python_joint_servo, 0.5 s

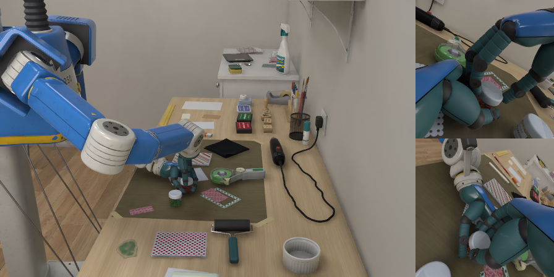R joints 52 53 -70 104 90 -47 -38, 471 -69 48, 0 -1 -100, 2 100 -1, 33, tips 16 23 124, 20 71 125, 4 72 125. L joints -7 6 -34 97 15 -13 65, 481 -80 14, 26 -91 -33, -96 -28 0, 10, tips 16 -26 124, 16 -58 124, 7 -46 60. Torso joints 595. Base. Camera 490 -1284 693, 4 92 -38, 100 -4 0
right.servo_j([0.902, 0.930, -1.226, 1.818, 1.564, -0.814, -0.667])
right.gripper.move(0.033)
right.move_thumb(0.016, 0.023, 0.124)
right.move_index(0.020, 0.071, 0.125)
right.move_middle(0.004, 0.072, 0.125)
left.servo_j([-0.115, 0.107, -0.589, 1.691, 0.257, -0.235, 1.130])
left.gripper.move(0.010)
left.move_thumb(0.016, -0.026, 0.124)
left.move_index(0.016, -0.058, 0.124)
left.move_middle(0.007, -0.046, 0.060)
torso.move(0.595)
base.move(0.000, 0.000, 0.000)

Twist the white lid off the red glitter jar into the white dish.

right.servo_j([1.046, 0.666, -1.231, 1.429, 1.891, -1.443, -1.717])
right.gripper.move(0.018)
right.move_thumb(0.019, 0.058, 0.111)
right.move_index(0.020, 0.046, 0.116)
right.move_middle(0.005, 0.057, 0.120)
left.servo_j([-0.112, 0.109, -0.591, 1.686, 0.260, -0.233, 1.131])
left.gripper.move(0.000)
left.move_thumb(0.016, -0.063, 0.108)
left.move_index(0.021, -0.035, 0.113)
left.move_middle(0.007, -0.045, 0.063)
